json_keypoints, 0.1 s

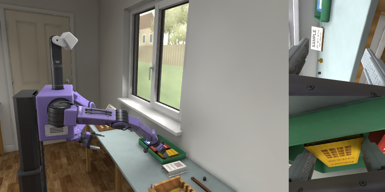R 721 -94 795, 58 9 -81, -15 99 0, 77. L 306 134 842, 94 4 -34, -34 -2 -94, 94. Base. Camera 136 -1164 1486, 35 91 -22, 93 -35 4
{"right": {"points": [652.2, -103.9, 892.7, 728.5, -141.5, 795.3, 714.4, -45.7, 795.4]}, "left": {"points": [192.9, 129.2, 883.1, 286.0, 133.1, 788.4, 325.0, 135.3, 895.4]}, "base": [0.0, 0.0, 0.000]}

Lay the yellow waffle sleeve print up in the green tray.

{"right": {"points": [651.1, -104.6, 894.6, 728.6, -149.6, 797.1, 712.3, -39.0, 797.2]}, "left": {"points": [193.3, 129.3, 883.0, 286.4, 133.1, 788.2, 325.5, 135.3, 895.3]}, "base": [0.0, 0.0, -0.001]}
